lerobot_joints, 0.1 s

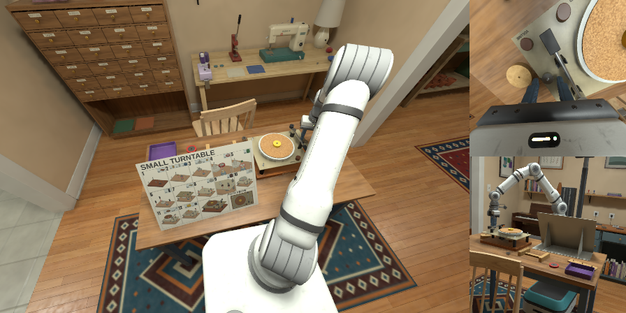R joints 35 40 94 0 46 169, 534 -330 922, 0 0 -100, 40 92 0, 36. Torso joints 518. Base. Head -11 51. Camera -2 136 1546, 61 -11 -78, -18 -98 0
{"j1.pos": 34.8, "j2.pos": 39.8, "j3.pos": 94.2, "j4.pos": 0.0, "j5.pos": 45.9, "j6.pos": 169.0, "grip.pos": 33, "t1.pos": 517.8, "forward.pos": 0.0, "left.pos": 0.0, "turn_left.pos": 0.0, "pan.pos": -10.5, "tilt.pos": 51.5}

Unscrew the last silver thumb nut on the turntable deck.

{"j1.pos": 34.9, "j2.pos": 41.2, "j3.pos": 94.7, "j4.pos": 0.0, "j5.pos": 44.0, "j6.pos": 168.9, "grip.pos": 33, "t1.pos": 517.8, "forward.pos": 0.1, "left.pos": 0.0, "turn_left.pos": 0.0, "pan.pos": -10.5, "tilt.pos": 51.5}
